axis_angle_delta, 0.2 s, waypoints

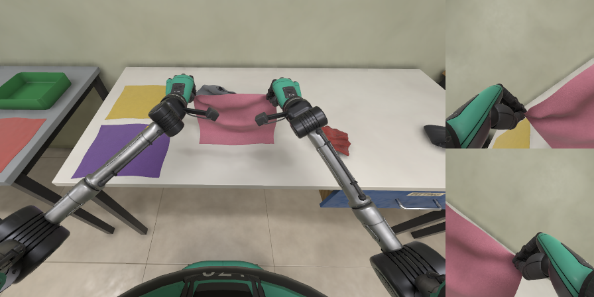R 614 -159 976, 63 7 -77, 77 8 64, 0, tips 14 46 122, 22 49 125, 3 51 126, -13 47 121, -27 49 110. L 616 102 987, 64 -3 -77, -77 3 -64, 0, tips 14 -46 123, 22 -51 126, 5 -46 124, -12 -47 122, -27 -49 109. Base. Head 0 49. Camera 104 0 1360, 61 0 -79, 0 -100 0

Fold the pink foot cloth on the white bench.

right position: 0.9 0.0 -0.9; rotation: 0.52 -0.75 -0.41 0.1; thumb: 0.6 3.2 -1.9; index: -0.3 -2.1 -1.1; middle: 0.2 -1.2 -0.7; ring: 0.0 0.0 0.0; little: 0.0 0.0 0.0
left position: 0.9 0.0 -1.0; rotation: -0.46 -0.77 -0.43 0.1; thumb: 0.6 -3.4 -2.0; index: -0.3 2.3 -1.2; middle: 0.0 0.8 -0.5; ring: 0.0 0.0 0.0; little: 0.0 0.0 0.0
base: 0.0 0.0 0.0
